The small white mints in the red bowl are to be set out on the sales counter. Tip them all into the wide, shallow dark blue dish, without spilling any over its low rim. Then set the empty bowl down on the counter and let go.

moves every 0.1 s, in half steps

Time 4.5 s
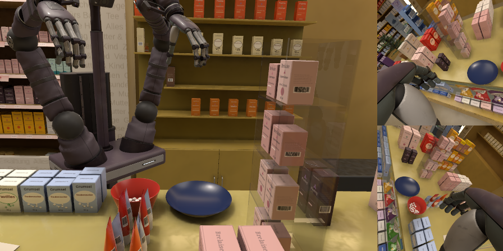C515 R425510430500600500572500431114t515476637i521609641m504609641r487610636l472611618e350495509 L500510469500600500428500569114t515524637i521391641m504391641r487390636l472389618e475490575

R499498502 L499498502
hold
Li501500500r500512501l500503502
Li502500500m501500500r501549491l498528508
Li502500500m502500500r502570464l501567494
Lr503556438l505573459
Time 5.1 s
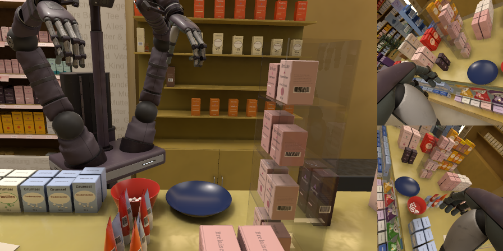C515 R425510430500600500572500431114t515476637i521609641m504609641r487610636l472611618e350495509 L499510469500600500428500569114t515525637i523391641m506391641r489456610l472446619e475490575

Li501500500r502525454l506540441
Ll504509459
Lr501500492l502498483
Lt500499500i500501500m500501500r500499493l501499494
L499504496500502500500t500489502i500512500m500512500
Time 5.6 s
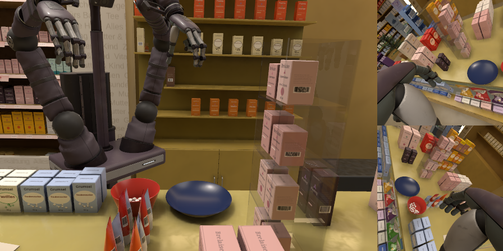C515 R425510430500600500572500431114t515476637i521609641m504609641r487610636l472611618e350495509 L500510469500600500428500569114t515524637i524392641m506392641r491468571l478468564e475490575

L496510484498506501500t500486502
L494520465495514503500t500485502i500511500m500512500
L491528447493522504500i500512500m500512500
L489540430488532507500i500512500m500512500
L487552417485544508500i500512500m500512500
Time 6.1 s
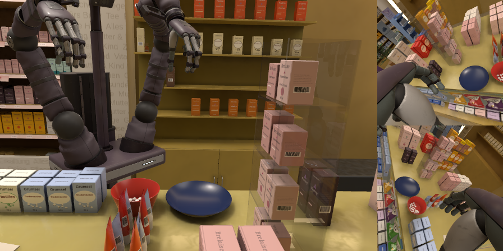C515 R425510430500600500572500431114t515476637i521609641m504609641r487610636l472611618e350495509 L498515460497600496438501578077t515506641i524414641m506414641r491468570l478468563e476490572

L489560411480554511500t500495498i500512500m500512500
L487566411478562512500t500491499i500512500m500512500
L488570415475566513500t500490500i500505500m500505500
L488570419475566513500t500489500i500505500m500505500
L491572424475566513500t500490500
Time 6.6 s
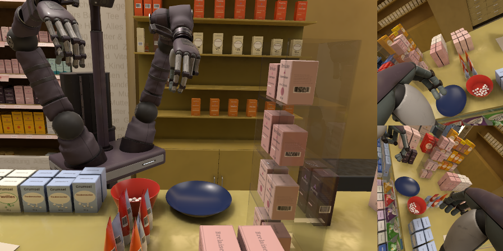C515 R425510430500600500572500431114t515476637i521609641m504609641r487610636l472611618e350495509 L494529442485598486476510597050t515492640i524428641m506428641r491468570l478468563e482492566

L492574427473566513500t500499500i500501500m500501500
L494578429473568513500t500495500i499506499m500505499r500500499l500500498
L495582432473568513500t500498500i500501500m500501500r501500500l500501500
L495588432475568515500t500497500r500500501
L495596432475566515500t500493499i500502499m500503499r500500499l500500499
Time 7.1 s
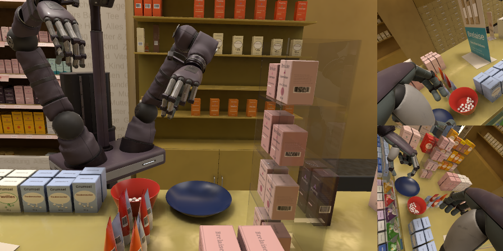C515 R425510430500600500572500431114t515476637i521609641m504609641r487610636l472611618e350495509 L492545427469593482520525595042t515487640i524430641m506430640r491468570l478469563e496502552

L495604432476562516500t500499500i500499500m500499500r500500501l500499500
L495610434477558514500
L493610439482548511500r500500501l500500501
L492604450485534508500
L493588460490522505500
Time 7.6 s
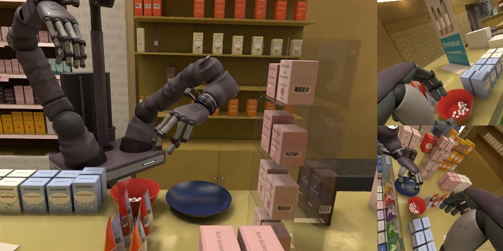C515 R425510430500600500572500431114t515476637i521609641m504609641r487610636l472611618e350495509 L490567414455588484548539578042t515486640i524430641m506429640r491468571l478468563e511525532

L495568474
L496542484
L498522493
hold
hold
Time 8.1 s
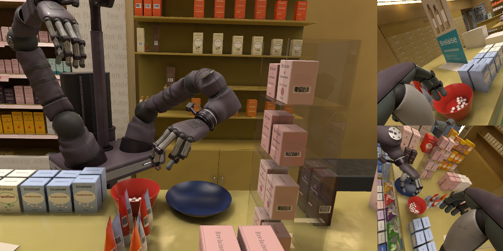C515 R425510430500600500572500431114t515476637i521609641m504609641r487610636l472611618e350495509 L490574411454587484550541576042t515487640i524430641m506429640r491468571l478468563e513532527

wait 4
L498496506
hold
hold
hold
L498498501t500498500i500501500m500501500
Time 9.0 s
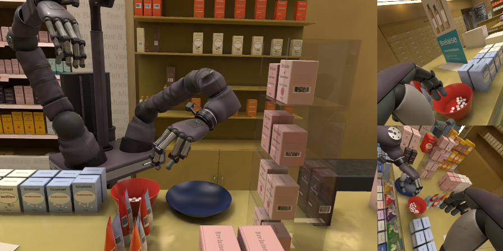C515 R425510430500600500572500431114t515476637i521609641m504609641r487610636l472611618e350495509 L489574411454587484550541576042t515486640i524430641m506429640r491468571l478468563e513532527

L492508500t500494500i500505500m500505500
L486520498
L476538497t500495500i500505500m500505500
L468550495t500496500i500505500m500505500
L464556494t500496500i500505500m501505500
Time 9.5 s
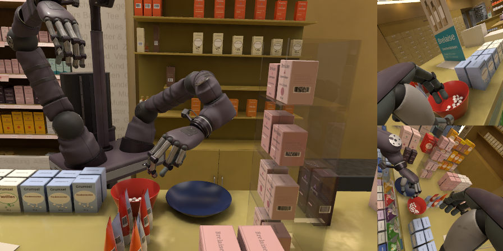C515 R425510430500600500572500431114t515476637i521609641m504609641r487610636l472611618e350495509 L486580410454587484550541576026t515479640i524438641m506437640r491468571l478468563e513533527

L465558492t500495500i500505500m501505500
L471550491t500495500i500505500m500505500
L476540495t500495500i500505500m500505500
L486524498t499495500i500505500m500505500
Lt499495500i500505500m500505500
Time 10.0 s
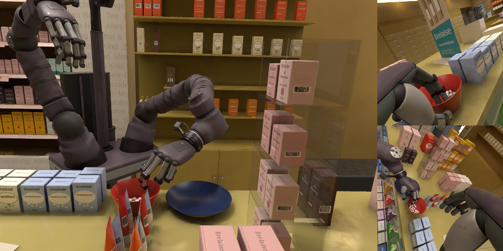C515 R425510430500600500572500431114t515476637i521609641m504609641r487610636l472611618e350495509 L481589408454587484550541576010t515471640i524446641m507445640r491468571l478468563e513536525

Lt500495500i500505500m500505500
L499500502t500495500i500505500m500505500
Lt500494500i500506500m500505500
Lt500498499i500502499m500502500
Lt500493497i499504497m500502498r500500498l500500499
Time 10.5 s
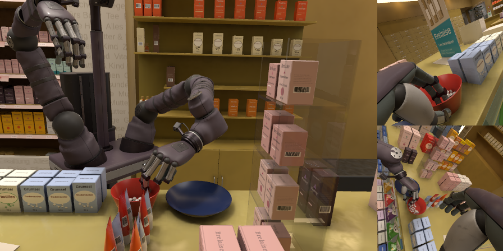C515 R425510430500600500572500431114t515476637i521609641m504609641r487610636l472611618e350495509 L480589408454587484550541576002t515468640i524450641m507451641r491468570l478468563e513536524

Lt501487495i498506496m499504496r500500496l500500497
Lt501483494i498508496m499506496
Lm499507497r500500496l500500497
L501488504t501490497i498505498m500505498r500499496l500499497
L503474503l500499497
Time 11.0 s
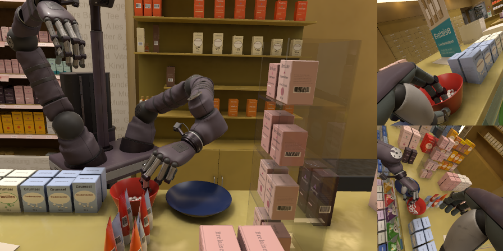C515 R425510430500600500572500431114t515476637i521609641m504609641r487610636l472611618e350495509 L481589408454587484550541576000t515466639i524450640m506450640r491467564l478468558e513536524

L511452505501500498500r500499497l500499497
L525430505499500496500r500499497l500499497
L545416509499500489500
L569412514498498479500t501489497i499506498m499506497r500499497l500499497
L589420518498496466500t502488497i499507498m499507496
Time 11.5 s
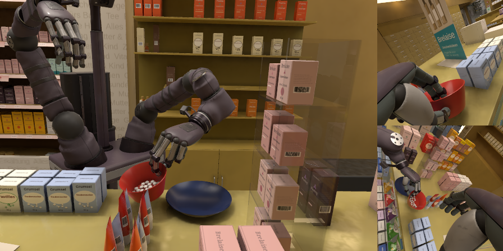C515 R425510430500600500572500431114t515476637i521609641m504609641r487610636l472611618e350495509 L489576409461590483553537576001t515465639i524450641m506450641r491465559l478466553e511531526

L606434523499490456500t502487496i499508497m499508496r500499498l499499498
L613450527501484448500t502486495m500509495r500498499l499499499
L617462528501480442500i498508496
L615472528502480438500t502486496l500499500
L609478526502482438500
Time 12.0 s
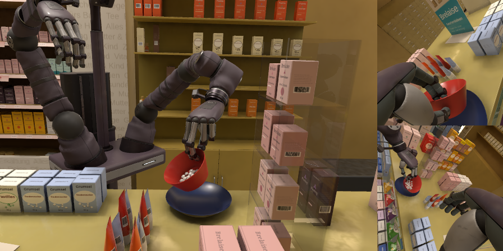C515 R425510430500600500572500431114t515476637i521609641m504609641r487610636l472611618e350495509 L514568414498598481554517582000t515465639i524451641m507450641r491463558l477464552e506520531

L598480523505486441500
L582484518505490449500
L565486513504496459500
L545490509503498470500
L529494507502500480500
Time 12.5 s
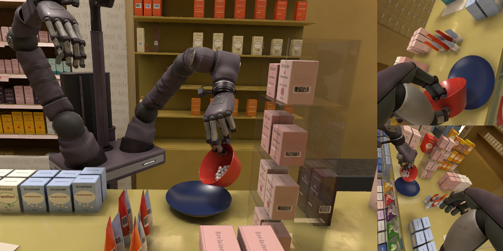C515 R425510430500600500572500431114t515476637i521609641m504609641r487610636l472611618e350495509 L530565417529594484552498585000t515465639i524451640m507450641r491463558l477464552e501515533

hold
L505496504500500494500
hold
hold
hold
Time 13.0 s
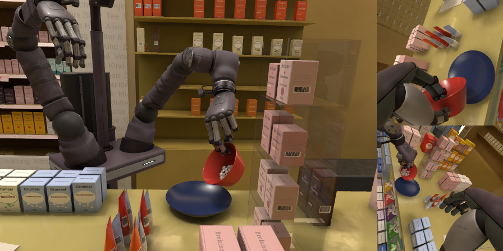C515 R425510430500600500572500431114t515476637i521609641m504609641r487610636l472611618e350495509 L531565417532593485552496585000t515465639i524451640m507450641r491463558l477464552e500514533

hold
hold
L496500501500500492500
L490502499501500484500i498506497m498510494
L478506496503500470500
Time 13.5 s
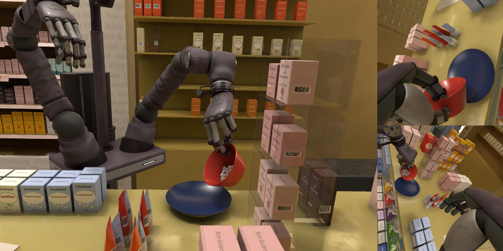C515 R425510430500600500572500431114t515476637i521609641m504609641r487610636l472611618e350495509 L531565416537592485552493585000t515465639i523451640m506450641r491463558l477464552e499513533

L470510495505500456500
L461518492506500443500
L457522491506500437500e421462491
L454528493507500433500
L454530493507500433500
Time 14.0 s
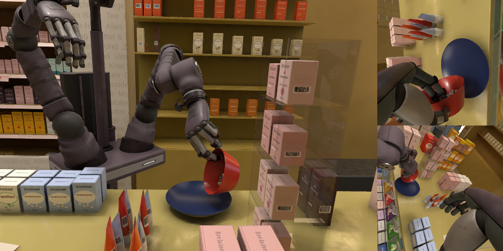C515 R425510430500600500572500431114t515476637i521609641m504609641r487610636l472611618e350495509 L525569415570571489544470585000t514465639i523451640m505450640r491463558l477464552e486506532

L454522495506502437500
L456514495505502441500
L461504497506502445500
L465504498505500449500
L467502499504500451500
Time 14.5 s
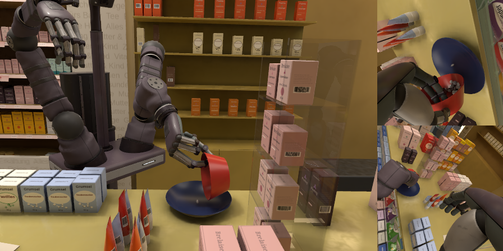C515 R425510430500600500572500431114t515476637i521609641m504609641r487610636l472611618e350495509 L519570414591539491529452583000t514465639i523451640m505450640r491463558l477464552e469504527

L469502499504500451500
L466500500506500452500
L468500501506500452500
L468498501505500454500
L470498502503500453500
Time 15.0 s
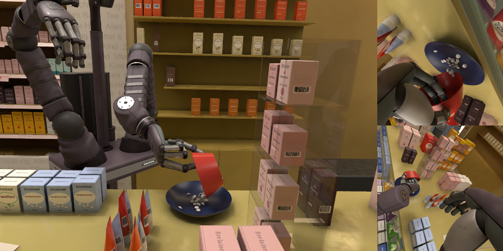C515 R425510430500600500572500431114t515476637i521609641m504609641r487610636l472611618e350495509 L513569413599508492511442581000t514466640i523451640m505451640r491463558l477464552e457506521

L472496502503500453500
L472498502505500454500
L476498503506500460500
L480498503503502470500
L490496505501500482500
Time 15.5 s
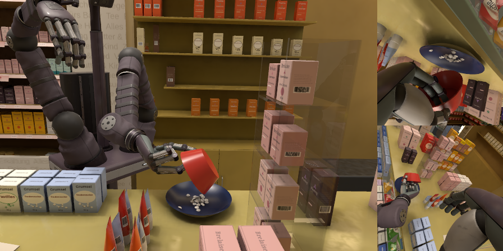C515 R425510430500600500572500431114t515476637i521609641m504609641r487610636l472611618e350495509 L508567413598481492495439579000t514466640i523451640m505451640r491463558l477464552e449510516

hold
L499498504499500496500
Li499505499m500509495
hold
hold
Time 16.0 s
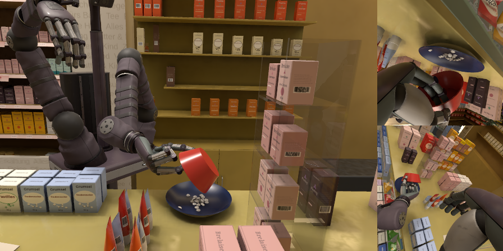C515 R425510430500600500572500431114t515476637i521609641m504609641r487610636l472611618e350495509 L507567413597478491493439579000t514466640i523451641m506451640r491463558l477464552e448511515

L503494503500500508500
L505490504499500518500
L509482505496500534500
L511478505494500548500
L515472505492500562500
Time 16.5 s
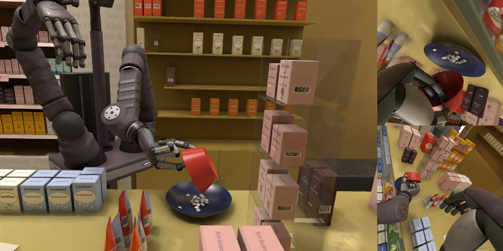C515 R425510430500600500572500431114t515476637i521609641m504609641r487610636l472611618e350495509 L509566413600497492505440580000t514466640i523451641m506451640r491463558l477464552e452508519

L519470506490500574500
L512472503490500583500
L499478502488502588500
L487486500488504588500
L482492499488504590500
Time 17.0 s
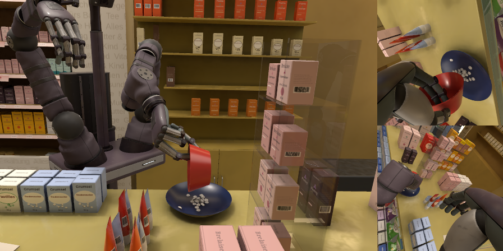C515 R425510430500600500572500431114t515476637i521609641m504609641r487610636l472611618e350495509 L509565413585551490536457583000t514466640i523451641m506451640r491463558l477464552e466502529

L480496498490506589500
L476500497492506591500
L473504498492508591500
L470508497494508592500
L468514497494510590500
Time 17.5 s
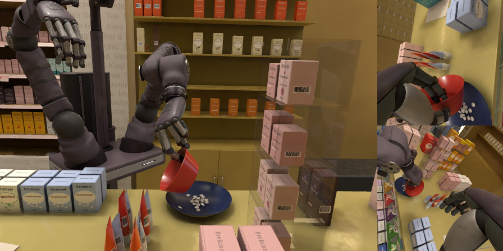C515 R425510430500600500572500431114t515476637i521609641m504609641r487610636l472611618e350495509 L502569412539590483556491582000t515466640i523451641m506451640r491463558l477464552e485506532

L464518494496512591500
L458524494498512591500
L454532493500512592500
L450540493502510586500
L452546494502510578500
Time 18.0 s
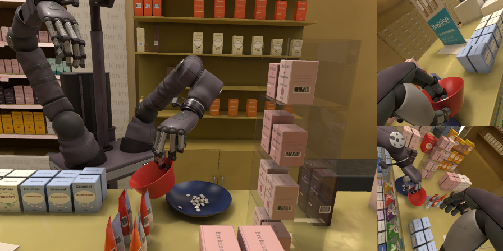C515 R425510430500600500572500431114t515476637i521609641m504609641r487610636l472611618e350495509 L490575409480596482557527578000t515466640i523451641m506451640r491463558l477464552e504520529

L456548495502508563500
L461550497502506549500
L469552499502504530500
L475552499t501485495i499507497m500508496
L481548501
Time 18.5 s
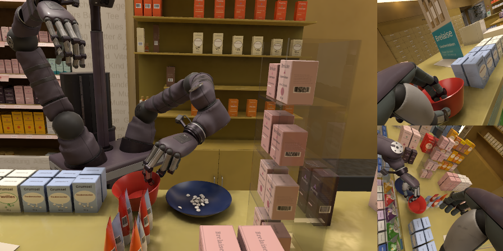C515 R425510430500600500572500431114t515476637i521609641m504609641r487610636l472611618e350495509 L482585409455588484551540576000t515465640i524451641m506451640r491463558l477464552e512534525

L485540500499500502500
L491528502
hold
hold
Lt501490497i499504498m499506497
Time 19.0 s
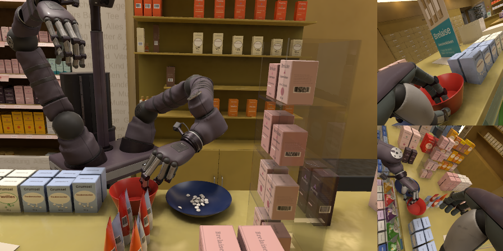C515 R425510430500600500572500431114t515476637i521609641m504609641r487610636l472611618e350495509 L480589408454587484551540576000t515466640i524451641m507451640r491463558l477464552e513536524

hold
hold
Lt500495498i499502499m500503498
L501494504t500499500i500500501m501500500
L503492505t500502500i500498500m500498500
L505488506t500503500i500496500m500496500
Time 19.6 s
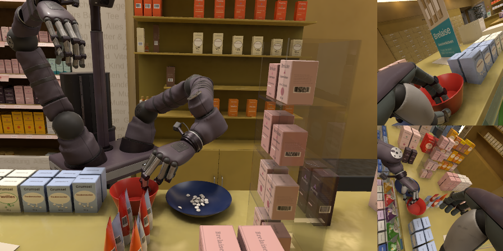C515 R425510430500600500572500431114t515476637i521609641m504609641r487610636l472611618e350495509 L481589408454587484551540576003t515468640i524450641m507450640r491463558l477464552e513536524

L509480505t500510500i500489500m500489500r500502503l500501502
L515472506t500521499i499483499m500481500r500503507l500502505
L522456511t500530500i500471500m500476501r500504508l500502505
L531440514t500522500i500479500m499479500r500501507l500501506
L540420518i500487500m500486500r500501505l501502505
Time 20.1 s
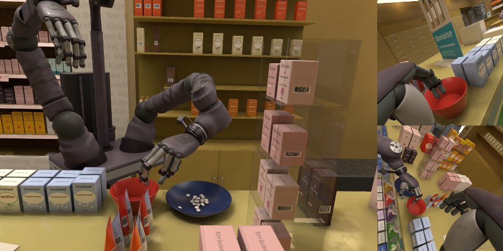C515 R425510430500600500572500431114t515476637i521609641m504609641r487610636l472611618e350495509 L484583409454588484551540576062t515498640i524420641m507422641r491467567l477467558e513534526

L548404521m500494500l501502504
L554394522m500498500
L554392522r500500501l500500501
L550400521
L542414519
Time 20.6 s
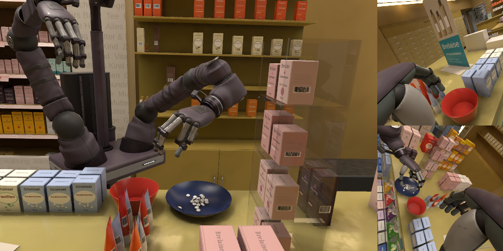C515 R425510430500600500572500431114t515476637i521609641m504609641r487610636l472611618e350495509 L494563413454587484551541576070t515501640i523416641m506416641r491468570l478468562e511529528

L531438515
L522458511
L510476507
hold
hold
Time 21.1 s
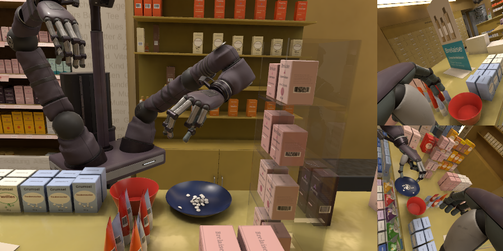C515 R425510430500600500572500431114t515476637i521609641m504609641r487610636l472611618e350495509 L499555415454588484551540576070t515501640i523416641m506415641r491468570l478468562e510528527

hold
hold
hold
hold
hold
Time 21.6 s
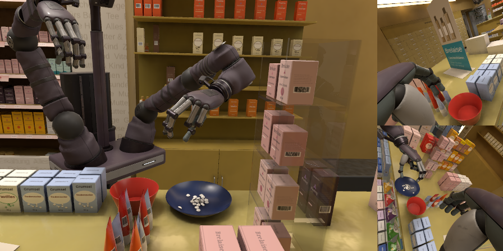C515 R425510430500600500572500431114t515476637i521609641m504609641r487610636l472611618e350495509 L499554415454588484551540576070t515501640i523416641m506415641r491468570l478468562e509528527

hold
hold
hold
hold
hold
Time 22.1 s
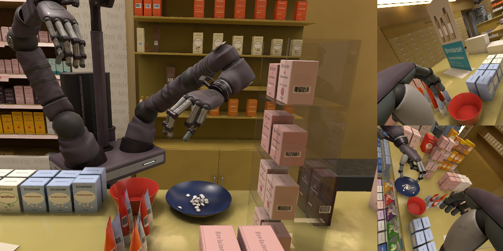C515 R425510430500600500572500431114t515476637i521609641m504609641r487610636l472611618e350495509 L499554415454588484551540576070t515501640i523416641m506415641r491468570l478468562e509528527

done
